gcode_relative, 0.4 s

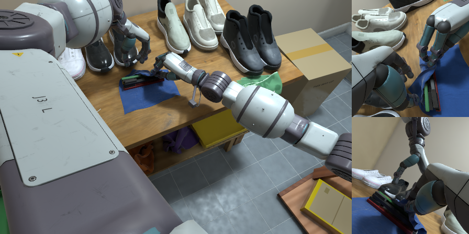R 792 -7 831, 65 41 -64, 61 24 76, 0, tips 21 47 155, 30 62 155, 6 59 154. L 860 55 854, -7 26 -96, -28 92 27, 44, tips 21 -26 153, 30 -90 154, 6 -90 154. Base. Camera 169 221 1495, 50 -25 -83, -43 -90 1

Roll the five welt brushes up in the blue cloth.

T2 G91 G1 X7.4 Y-13.9 Z-26.1 A4.9 B1.7 C-7.2 S44.0
